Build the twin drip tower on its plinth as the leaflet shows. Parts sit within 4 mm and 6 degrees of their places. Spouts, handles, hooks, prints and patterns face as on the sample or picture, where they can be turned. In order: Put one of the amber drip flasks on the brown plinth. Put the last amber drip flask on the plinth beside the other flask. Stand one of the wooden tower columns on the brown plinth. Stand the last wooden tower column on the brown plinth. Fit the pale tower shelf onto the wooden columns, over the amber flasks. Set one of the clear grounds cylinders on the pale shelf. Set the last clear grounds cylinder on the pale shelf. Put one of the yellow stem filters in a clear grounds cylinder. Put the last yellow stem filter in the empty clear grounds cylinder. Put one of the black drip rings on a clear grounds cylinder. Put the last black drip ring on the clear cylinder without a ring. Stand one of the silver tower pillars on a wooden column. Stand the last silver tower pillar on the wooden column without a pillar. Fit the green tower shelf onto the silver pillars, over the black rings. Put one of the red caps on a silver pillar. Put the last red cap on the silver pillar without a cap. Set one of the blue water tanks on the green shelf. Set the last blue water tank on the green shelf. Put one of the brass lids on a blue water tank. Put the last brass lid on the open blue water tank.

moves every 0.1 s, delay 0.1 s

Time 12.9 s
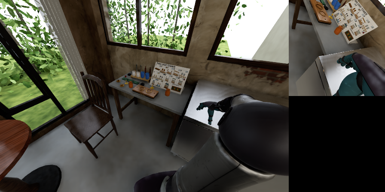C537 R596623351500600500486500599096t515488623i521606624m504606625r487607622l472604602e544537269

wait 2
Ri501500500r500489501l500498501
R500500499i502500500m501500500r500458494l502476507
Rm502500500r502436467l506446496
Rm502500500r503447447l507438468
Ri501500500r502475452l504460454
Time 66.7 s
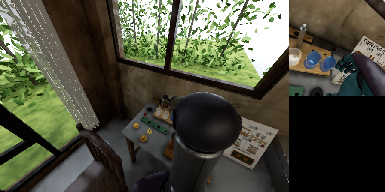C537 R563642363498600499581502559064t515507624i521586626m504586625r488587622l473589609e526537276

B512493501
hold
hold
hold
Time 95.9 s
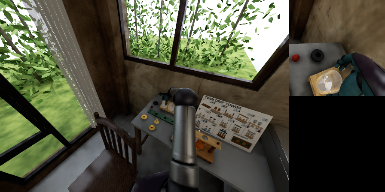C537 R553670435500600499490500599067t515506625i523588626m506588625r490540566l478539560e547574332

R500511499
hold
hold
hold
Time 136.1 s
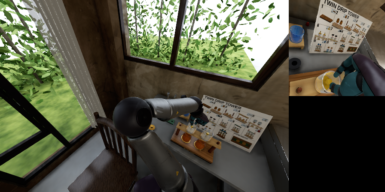C537 R583636346493600498596507527006t515532624i515562626m506544565r490541558l478541552e493551289

R501497499m500500507r500499506
Rr500499505l500500502
Rr500499505l500500502
Rm500500502r500500502
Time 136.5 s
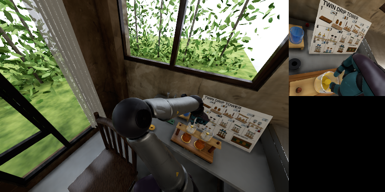C537 R583635346493600498596507527006t515532624i515562626m506544571r490540564l478540556e493551289

Rt500499501i500502501m500500502
Rt500490502i500513502m499499512
Rt500474503i502526502m498513536l500500501
Rt500463499i505535499m497542549r500500501
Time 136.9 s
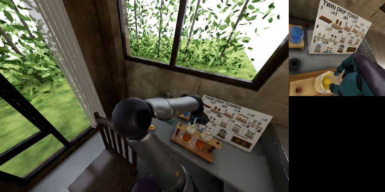C537 R583635346493600498596507527021t515522627i516574628m506543586r490540565l478539558e493551289

Rt500465497i504530497m499555541l501500501
Ri507519496m502549519l501500501
Rm503528503
Rm502513499l500500501
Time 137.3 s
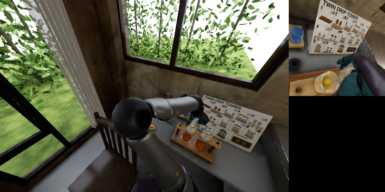C537 R583635346493600498596507527096t515489623i523603625m506601626r490540566l479539559e493551289

hold
Ri500504499
hold
R501499500t500508501i500497500m500495500
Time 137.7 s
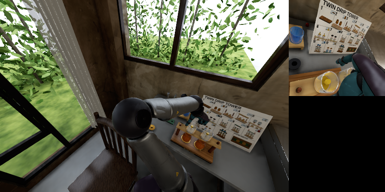C537 R583635346493600498596507527096t515488623i524605625m506606625r490540566l479539560e493551289

R501494504500501500500t500516502i500487501m500488500
R501489511500502499500t500516501i500486501m500488500
R501494524500504498500i500489500m500488500
R502506537501506498500i500497500m500495500
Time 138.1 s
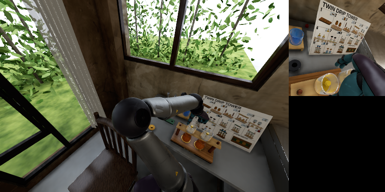C537 R583633348494600498596506526075t515503625i524592626m506595625r490540566l479539560e492552289

R502521547501507497500i500498500m500495500
R503533552501508497500i500499500
R502543551501507497500
R502551548501507498500
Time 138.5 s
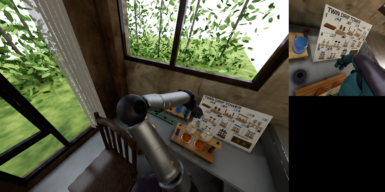C537 R584642365498600499598503517069t515505624i524589626m506589625r490540566l479539560e490563308

R502557540501506498500
R502562533501505498500
R502564523501504499500
R502562516e501542531
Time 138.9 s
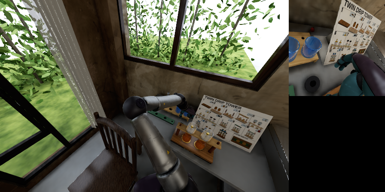C537 R584662378500600499599500511069t515505624i524588626m506589625r490540566l479539560e491578323

R501553508e501534523
R501541504e501526516
R501524501e501515509
R501511500e500507504
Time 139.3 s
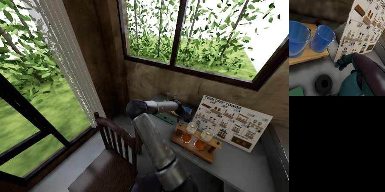C537 R584676380500600500600500510069t515505624i524588626m506589625r490540566l479539560e491586328

Re500504502
R500501499
hold
hold
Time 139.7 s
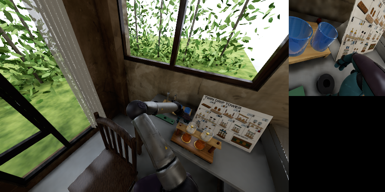C537 R584678380500600500599500510069t515505624i524588626m506589625r490540566l479539560e491588329

hold
R501508499
R501516499
R500525499500501500500
R500528499
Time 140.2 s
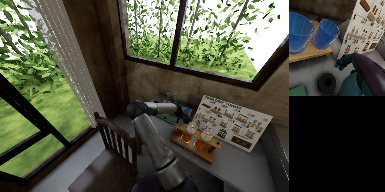C537 R584682380500600500600500510069t515505624i524588626m506589625r490540566l479539560e491591331

R500526499
R501520499
hold
R501505499
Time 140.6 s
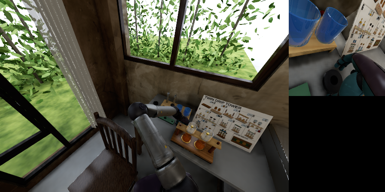C537 R584690380500600500600500509069t515505624i524588626m506589625r490540566l479539560e492595333

hold
hold
hold
Rt500506500i500495500m500494500
Rt500512500i500489500m500488500
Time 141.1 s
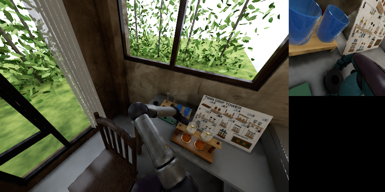C537 R584690380500600500600500509067t515506624i524588626m506588625r490540566l479539560e492595333

Rt500512500m500488500
Rt500511500i500489500m500489500
Rt500499500i500500499m500499500
Rt500507499i500498499m500497498r500500499l500500499
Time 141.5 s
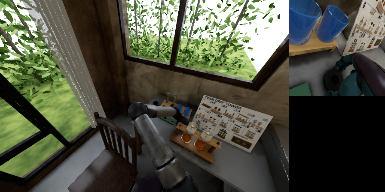C537 R584690380500600500600500509051t515512625i524578626m506578626r490540566l479539560e492595333

Rt501515498i499496499m500495498r500500497l500500497
Rt501519497i499493499m500493498l501500497
R500498500t501517498m500492499r500500497
R500489500t501518497i499490499m500490498r500500497l501501498
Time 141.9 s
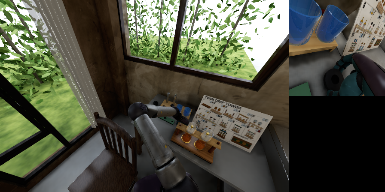C537 R584690380500600500600500509050t515514624i524579625m506579625r490540563l479539557e492595333

R500478499l500500498
R501462498r500500497l500500498
R500450498500499500500r500500497l500500498
R500440496
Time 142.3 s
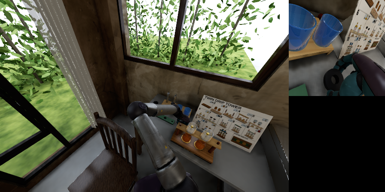C537 R584680380500600500600500509050t515514624i524579625m506579625r491540560l479540554e491589330

R500436494r500501497l500501498
R500435490500499500500
R501435487500498500500
R500436483500497500500r499501499l500501499
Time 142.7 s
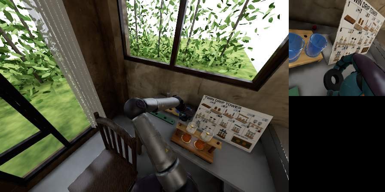C537 R584658377500600500599500511050t515514624i524579625m506579625r491541557l479541552e490577321

R500437478500497500500
R499442469500496500500
R499447461500495500500r500502499l500501499
R499456453500493500500e496466450
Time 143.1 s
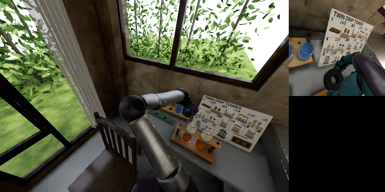C537 R583638369500600500599499515050t515514624i524579625m506579625r490542556l478542551e489564308

R498465446499492500500e496469446
R498478445499492500500e497474447
R498491449499493501500e499479453
R499504463500495501500
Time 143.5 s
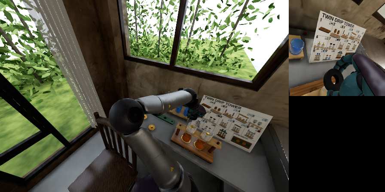C537 R583629352500600500597500524050t515514624i524579625m506579625r490543556l478542551e488555291

R500513477500496500500
R500512488
R500507495499499500500
hold
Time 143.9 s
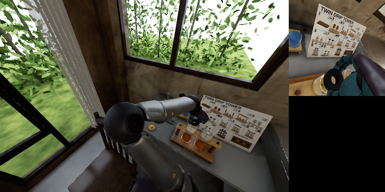C537 R582632346500600500596500528050t515514624i524579625m506579625r490543556l478542551e488553286

R501501499
hold
R501500499
R501501499498500499500
R501504499493500498500
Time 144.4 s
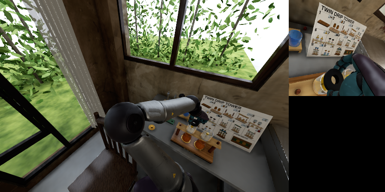C537 R582633346500600500596500527050t515514624i524579625m506579625r490543556l478542551e488553287

R501507500489500497500
R501508501487500496500
R501509500489500497500
R501508500493500498500
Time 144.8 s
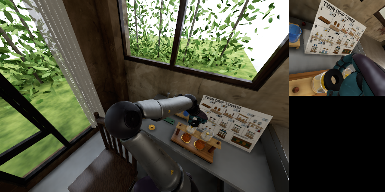C537 R582635345504599488596500527050t515514624i524579625m506579625r490543556l478542551e485558293

R501506500
R500504502
R500502502503500501500
R501503500509500503500
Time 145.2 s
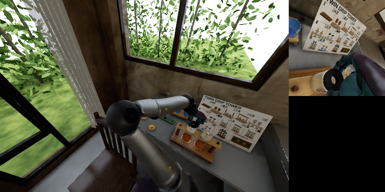C537 R582637346505598483596500527050t515514624i524579625m506579625r490543556l478542551e485559295

R501504496513500504500t502518498
R501505494513500504500
R500505495510500503500
hold
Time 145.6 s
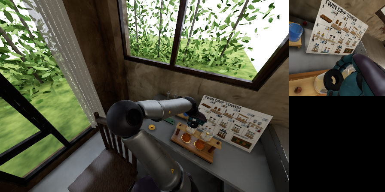C537 R582638346501600496596500528050t515514624i523579625m506578625r490543556l478542551e488554290

R500501498
hold
hold
Rt501514498i500493499m500493498
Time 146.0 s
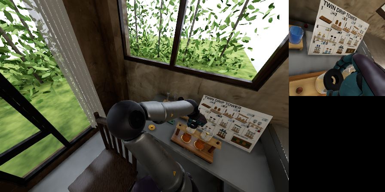C537 R582639345500600500596500528050t515514624i524579625m506579625r490543556l478542551e489553289

R501500499t500505500i500498500m500497500
R501499499t500499500i500501500m500501500
R501498499t500497500i500503500m500503500
R501492499t500495500i500505500m500505500
R500486501t500491500i500510500m500510500r500498504l501498503
R496483509501497500500t500494500i500507500m500507500l501497504
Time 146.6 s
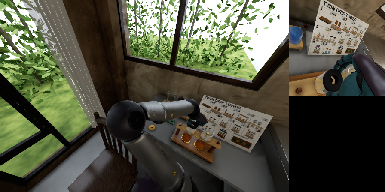C537 R582637345500600499596500528061t515508625i524585625m507584625r490543556l478542551e488553288

R491484521501493500500r500498507l500498504
R485492537500488500500r500500504l501498503
R479501551500484500500i500499500r500500503l501498503
R475509560500481500500r500500502l501499503
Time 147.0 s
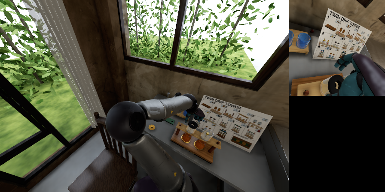C537 R578633356500600500592500538069t515505624i524589625m507588625r490541563l479539556e490552288

R473514563501480500500r500500502
R472518563501480501500r500500502
R473520563501480501500r500500502l500500501
R473521563501480501500
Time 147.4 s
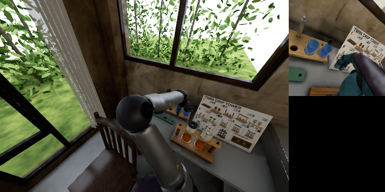C537 R568639377500600499581500558068t515505624i524588625m507588625r490541565l479538558e495553296

R473522563501480500500r500499501l500501501
R473523563501480500500
R473524563501480500500
R473524563501480500500e517519539
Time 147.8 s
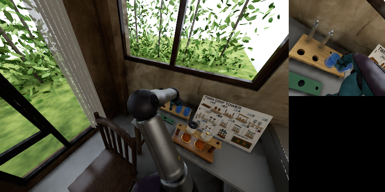C537 R559646398500600500566500575068t515505624i524588625m507588625r490540566l479539559e501557308

R473525562501480501500e518522539
R473525562501480501500
R474526562501480501500
R474527562501480500500
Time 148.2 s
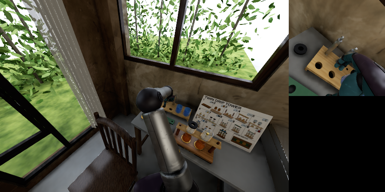C537 R551654417500600499549500587068t515505624i524588625m507588625r490540566l479539559e505563318

R474528561501480500500
R474529560501480500500
R475530559501481501500
R476533557501482501500
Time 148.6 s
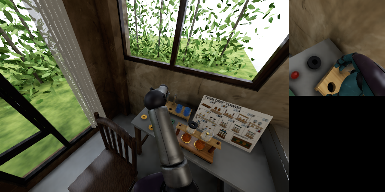C537 R541664440500600499525500597068t515505624i524588625m507588625r490540566l479539559e515578334

R478534552501483501500
R484533539501487500500
R490528526501491500500
R495519513
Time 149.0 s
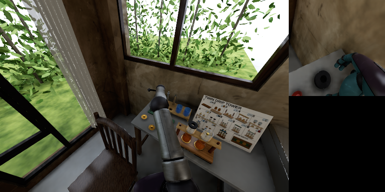C537 R535675454500600500509500600068t515505624i524588625m507588625r490540566l479539559e522596343

hold
hold
hold
hold
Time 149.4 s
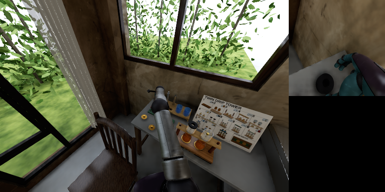C537 R534678456500600500508500600068t515505624i524588625m507588625r490540566l479539559e523599345

R499508499
R499517499
R499526499
R499529499
R500526498
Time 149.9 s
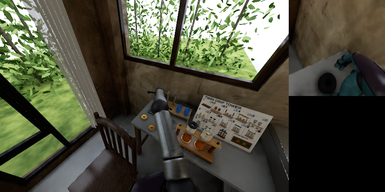C537 R534684456500600500508500600068t515505624i524588625m507588625r490540566l479539559e523603346

R500520499
hold
R500505499
hold
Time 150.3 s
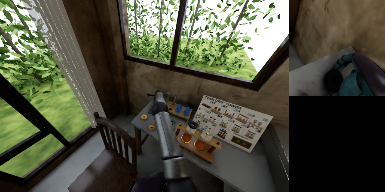C537 R534690456500600500508500600068t515505624i524588625m507588625r490540566l479539559e523606346

hold
hold
R501499499
hold
hold
R501498499
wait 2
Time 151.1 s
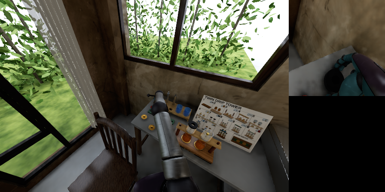C537 R534690456500600500508500600068t515505624i524588625m507588625r490540566l479539559e523606346

Rt500512500i500488500m500488500
hold
Rt500511500i500488500m500488500
Rt500499500i499500500m500499500
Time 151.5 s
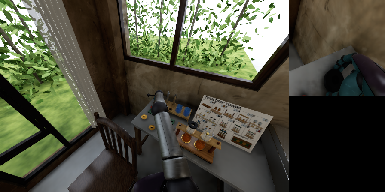C537 R534690456500600500508500600052t515512625i524579625m507579626r490540566l479539559e523606346

Rt500506499i499498500m500498499r500500499
Rt501513498i499495499m500495498r500500497l500500497
Rt501519498i500492499m500492498
Rt501517498r500500497l501500497
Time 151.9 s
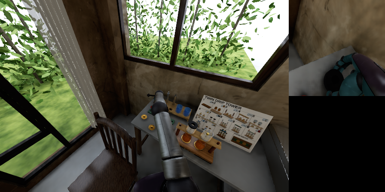C537 R534690456500600500508500600051t515513624i524579625m507579625r490540564l479539558e523606346

R501493498t501518498i499490499m500490498r500500497l501501498
R501482497r500500497l501501498
R505469490r500500497l500500498e496474493
R512457478500501500500r500500497l500500498e496454486
